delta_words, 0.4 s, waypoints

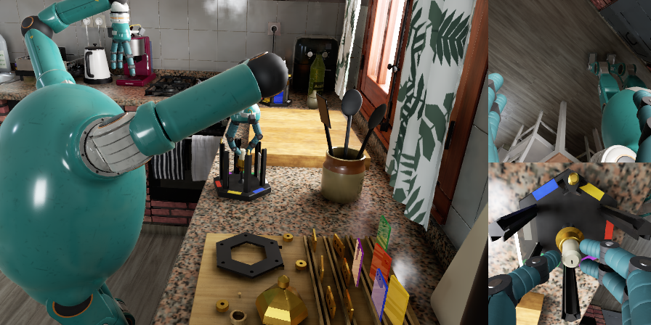R 11 445 1138, -3 100 -1, -96 -3 -29, 19, tips 0 -18 145, 12 18 146, -12 18 146. L -401 254 1375, 0 100 0, 58 0 -81, 126, tips 0 75 145, 12 -74 147, -12 -74 147. Base. Camera 580, 1 40 92, 100 -3 0

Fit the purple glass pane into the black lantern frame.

R right 1 up 12 open 11t500494500i500504501m500504500 L right 0 B500500500
